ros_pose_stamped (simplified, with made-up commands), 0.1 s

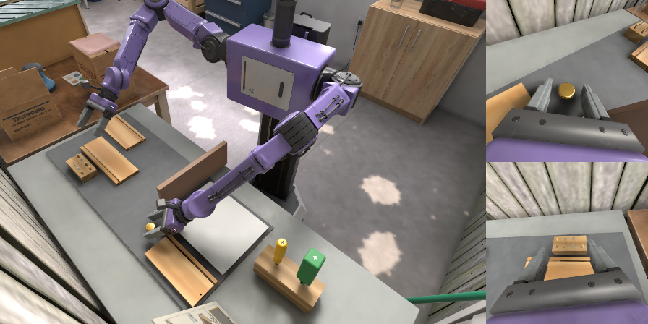R 535 -487 918, 82 0 -57, 0 -100 -1, 74. L 660 -87 797, 47 -67 -58, -82 -58 0, 56. Base. Camera 912 386 1624, -58 -34 -74, -54 84 4
right_pose: {position: {x: 0.5346, y: -0.4867, z: 0.9179}, orientation: {x: -0.886, y: 0.002, z: -0.464, w: 0.002}}
right_gripper: {position: 0.0741}
left_pose: {position: {x: 0.6602, y: -0.0873, z: 0.7975}, orientation: {x: 0.788, y: -0.409, z: 0.408, w: 0.211}}
left_gripper: {position: 0.0564}
base: {forward: 0.0000, left: 0.0000, turn_left: 0.000}

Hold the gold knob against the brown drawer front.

right_pose: {position: {x: 0.5346, y: -0.4866, z: 0.9179}, orientation: {x: -0.886, y: 0.002, z: -0.465, w: 0.002}}
left_pose: {position: {x: 0.6639, y: -0.0910, z: 0.7943}, orientation: {x: 0.788, y: -0.409, z: 0.408, w: 0.210}}
